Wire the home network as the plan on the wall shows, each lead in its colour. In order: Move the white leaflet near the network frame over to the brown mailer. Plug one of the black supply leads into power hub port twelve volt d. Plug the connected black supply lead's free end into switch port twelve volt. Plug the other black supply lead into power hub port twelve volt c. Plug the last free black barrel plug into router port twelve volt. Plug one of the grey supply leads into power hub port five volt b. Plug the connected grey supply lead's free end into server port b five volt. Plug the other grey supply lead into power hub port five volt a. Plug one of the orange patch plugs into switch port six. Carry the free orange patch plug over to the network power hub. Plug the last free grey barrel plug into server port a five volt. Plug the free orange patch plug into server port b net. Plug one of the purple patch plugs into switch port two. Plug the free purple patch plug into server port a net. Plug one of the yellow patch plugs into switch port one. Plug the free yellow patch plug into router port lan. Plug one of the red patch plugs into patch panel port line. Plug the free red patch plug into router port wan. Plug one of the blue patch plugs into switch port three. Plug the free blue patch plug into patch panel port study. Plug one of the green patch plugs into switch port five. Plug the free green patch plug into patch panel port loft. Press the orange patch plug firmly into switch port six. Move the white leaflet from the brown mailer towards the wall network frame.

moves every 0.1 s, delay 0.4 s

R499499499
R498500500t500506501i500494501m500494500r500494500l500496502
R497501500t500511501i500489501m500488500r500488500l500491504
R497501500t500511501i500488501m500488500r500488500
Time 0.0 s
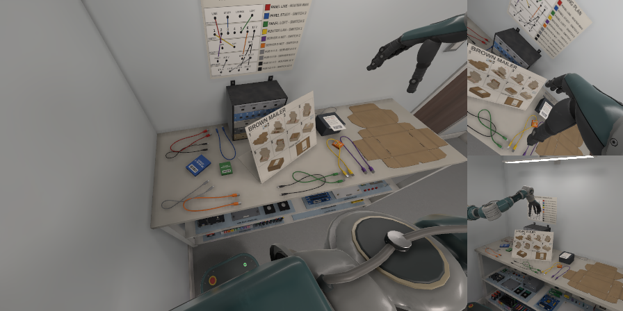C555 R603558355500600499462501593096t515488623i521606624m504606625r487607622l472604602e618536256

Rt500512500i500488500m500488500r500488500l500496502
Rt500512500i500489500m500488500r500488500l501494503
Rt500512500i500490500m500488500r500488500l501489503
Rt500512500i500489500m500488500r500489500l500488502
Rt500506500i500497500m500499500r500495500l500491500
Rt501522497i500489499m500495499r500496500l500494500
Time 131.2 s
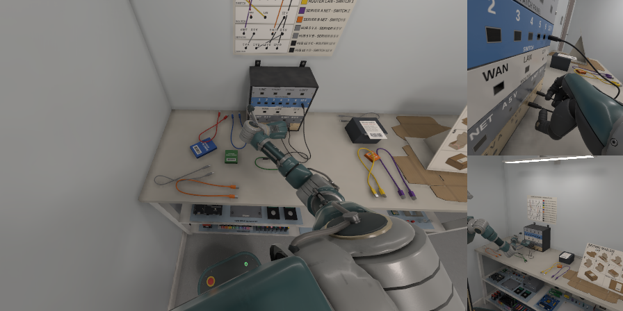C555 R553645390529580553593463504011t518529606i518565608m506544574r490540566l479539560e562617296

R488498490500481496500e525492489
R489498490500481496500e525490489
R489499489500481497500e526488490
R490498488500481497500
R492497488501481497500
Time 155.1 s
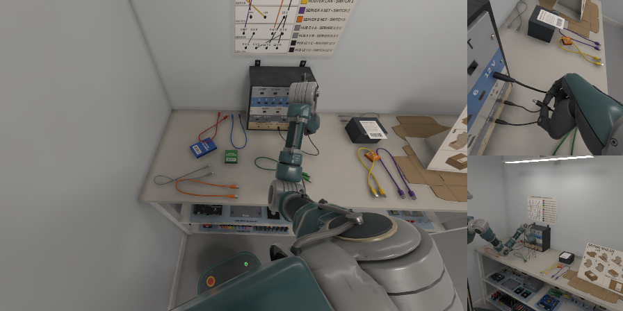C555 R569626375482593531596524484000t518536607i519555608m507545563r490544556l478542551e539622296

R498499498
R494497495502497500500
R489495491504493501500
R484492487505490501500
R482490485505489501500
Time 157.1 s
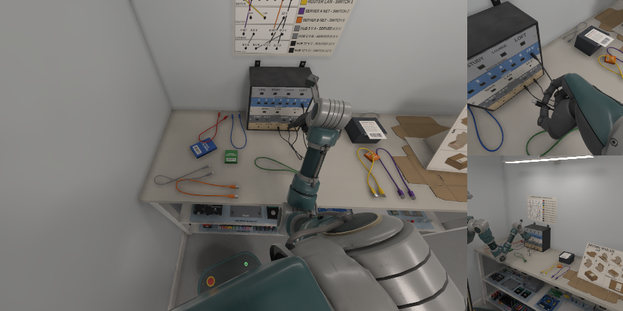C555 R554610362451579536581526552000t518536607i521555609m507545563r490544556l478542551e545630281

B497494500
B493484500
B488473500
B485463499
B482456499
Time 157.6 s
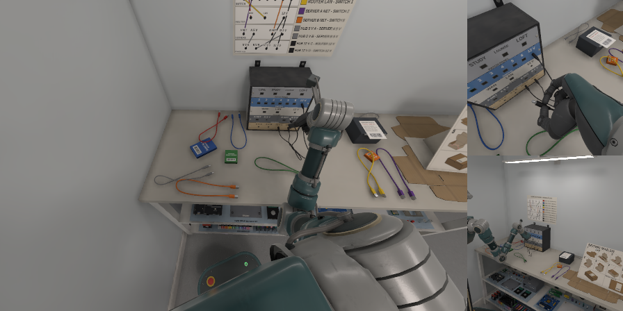C555 R554609362451579536581526553000t517536607i521555609m507545563r490544556l478542551e545630280

B480452499
B479451500
B480453499
B482458499
Rt502511494 B485465499
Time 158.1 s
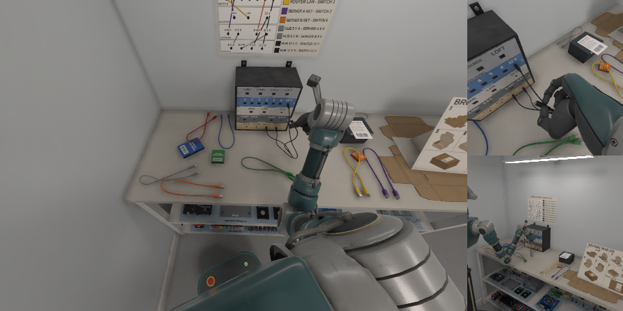C555 R555610362451579536581526553000t517536607i521555609m507545563r490544556l478542551e543630280

B488474500
B493484500
hold
hold
hold
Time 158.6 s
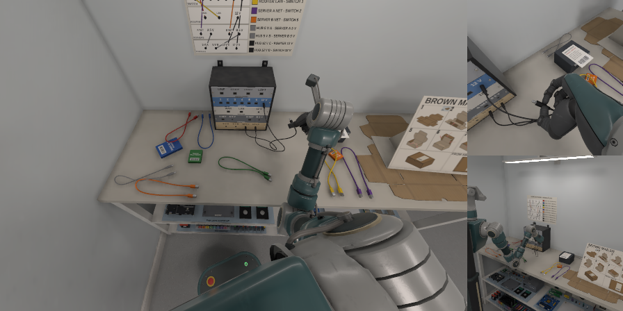C555 R554610362451579536581526553000t518536607i521555609m507545563r490544556l478542551e543630281

hold
hold
hold
hold
hold
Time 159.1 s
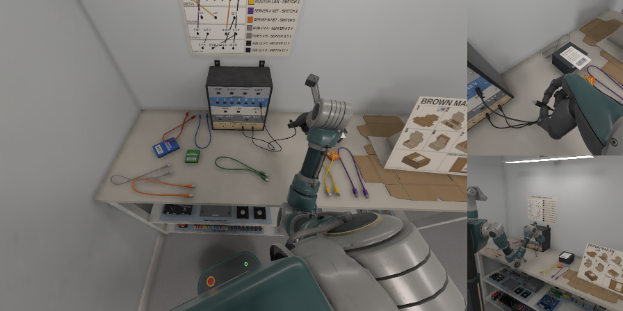C555 R554609362451579536581526553000t518536607i521555609m507545563r490544556l478542551e546630280

hold
R498510505500504497500e511502492
R498523513499509493500t503511494e512503487
R497535519498513490500e503504487
R495539523499515489500e494504492
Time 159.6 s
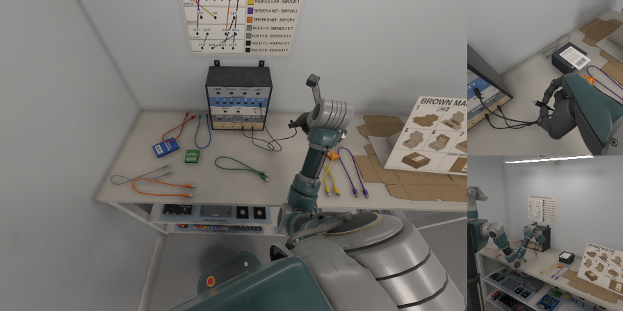C555 R554610362451579536581526553000t518536607i521555609m507545563r490544556l478542551e545630280

R494540522499515488500t502513493i500488493e500502496
R495539519499516488500t503515491i501486491e502500499
R498539508502516490500t503517490i501485489e501503490
R500541496506516493500t503513493i501488492e503506480
R501539484509516496500t501511494i501491494e506508470
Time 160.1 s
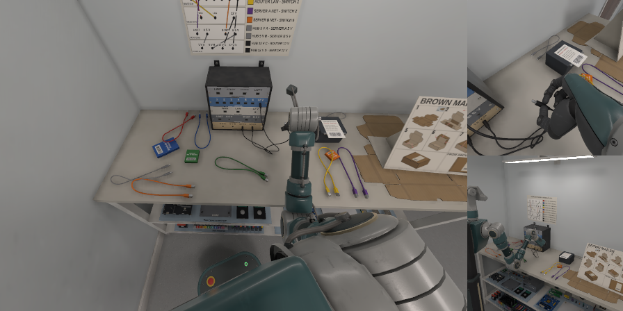C555 R554624371470586542592515536000t519536607i521555609m507545563r490544556l478542551e547631276

R502535480510515498500t501511494i502491495e510505471
R501529487507510499500e507503482
R501523499503505499500e503501495
R500518508
R499515511
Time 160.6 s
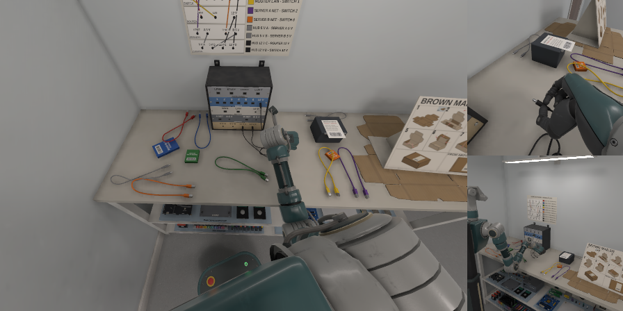C555 R554645372494584553600501509000t519536607i519554608m507545563r490544556l478542551e549633269

R499511510
R499507507
R499504504
R500503501501500500500t501508496i500491494
Rt501503499i500497499
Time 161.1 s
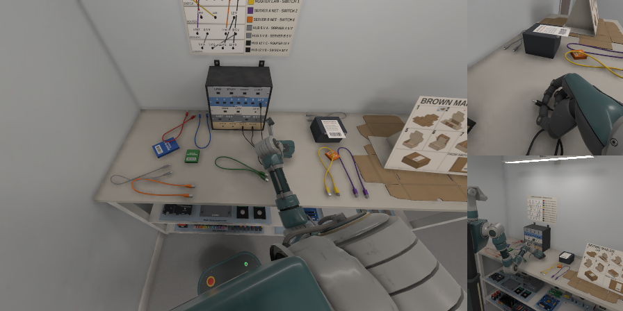C555 R555656374499582557600500502000t519536607i521555609m507545563r490544556l478542551e549634266

Rt500499500i501500500
Rt500499500i501502500
Rt499498500i500503500
Rt500497500i500503500
Rt499494500i499507500m500499502r500499502l500499501
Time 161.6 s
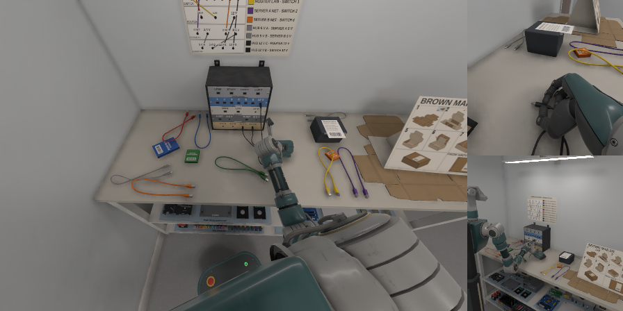C555 R555657376499582558600500502000t520535607i520555609m507545563r490544556l478542551e549633267

Ri498506499m500499505l500499502
Rt498499500m500500506r500498508l501498506
Ri498500499m500500506r500498506
Rm499500506r500497508l501499508
Rm499499505r499499508l501499507
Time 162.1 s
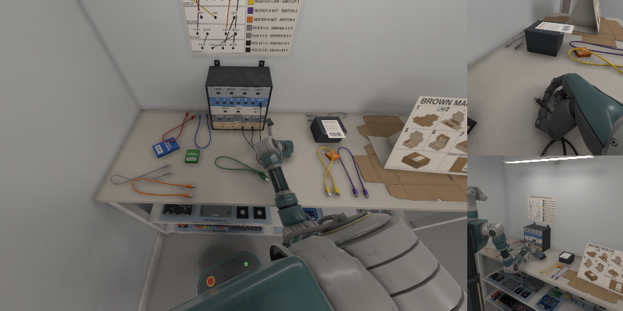C555 R555658375499582557600500502008t519530607i520561609m507544564r490543557l478541551e549633267

Rr499500507l500500506
R500501499t500501500r499501505l500500504
Rr500501502
Rr500501500l500501501
R500501499501504500500r500501497
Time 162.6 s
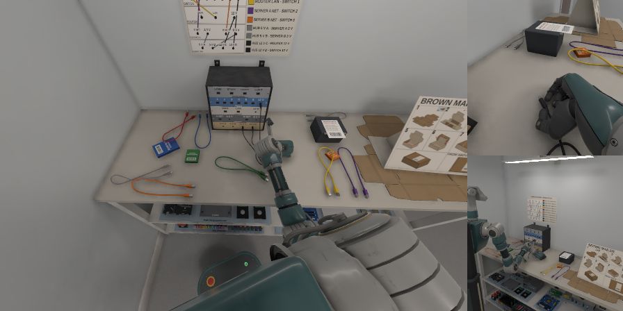C555 R555657376499582557600500502008t517530607i518563608m506543573r490539568l479539561e549633267

R500501499501509500500r500500496l500501500e497498508
R499500499502514500500r500501497l500500499e498496514
R498500499502517500500t500499500r500500498l500499499
R497500499502518500500r500500498l500499498e490496519
R497499499502519500500l500500499e492494521
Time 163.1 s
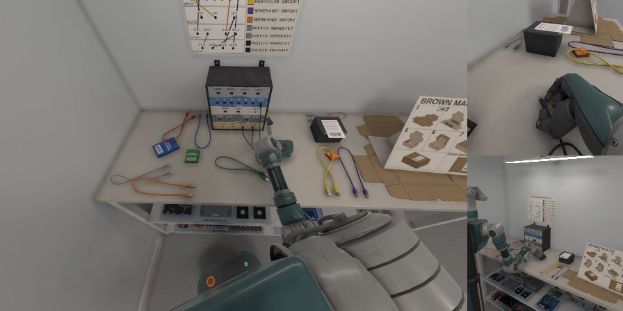C555 R555657376501582557600499499007t517531607i518563608m506543574r490541570l479539563e548633268

R499499499502519500500l500500499
R499499500502519500500l500500498
R498500500502518500500
R498500500502518499500
R499501500501518499500
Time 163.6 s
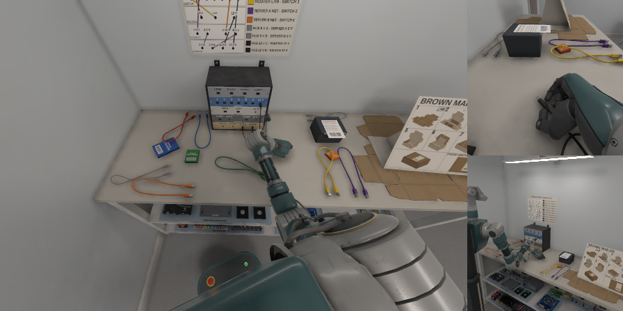C555 R555657376519581556595499469008t517531607i518563608m506543574r490540566l479539561e545631276

R499501500501518499500l500500499
R498501500502515500500
R498501499502512500500
hold
Rl500499500
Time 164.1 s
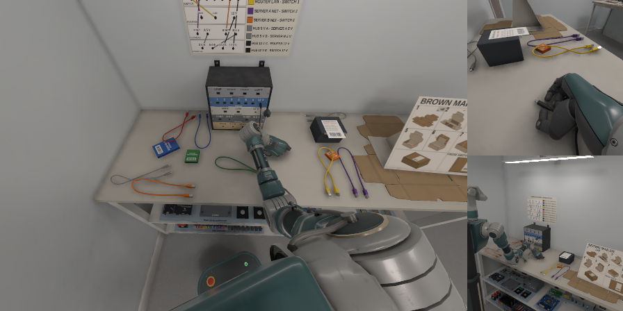C555 R556657376536580548581499441008t517531607i518563608m506543574r490540566l479539560e535628286

hold
hold
R501503501500503501500
R502505502499504501500
R501505502499503501500
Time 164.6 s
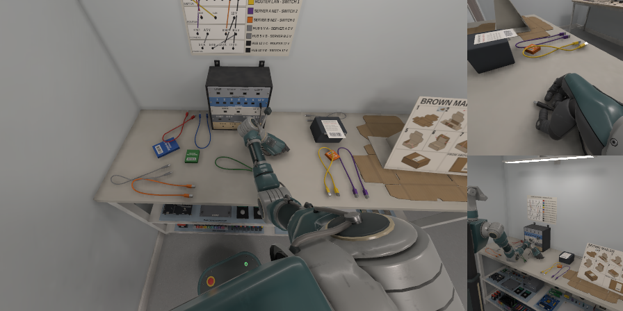C555 R556657376542579544572500431008t517531607i518563608m506543574r490540566l479539559e531625292

Rr501500500
hold
hold
R500502500l500501500
R500501500t500503500i500497500
Rt500505500i500495500
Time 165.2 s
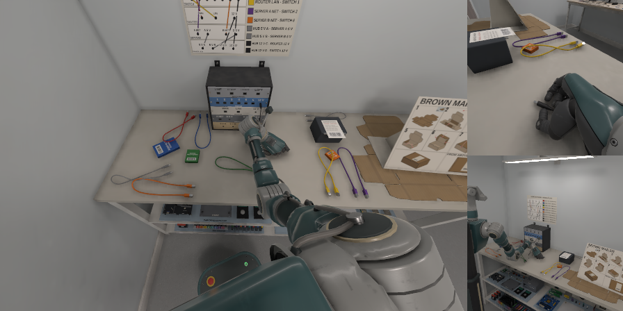C555 R556657376542581540570499428008t517531607i518563608m506543574r490540566l479539560e530623295

Ri500495500
R500501499i501494500r499500500
Rt500502500i501494500
Rt500500499i500499499
Rt500501498i500497498r500500499
Rt501503497i501495497m500500497r500500497l500500498
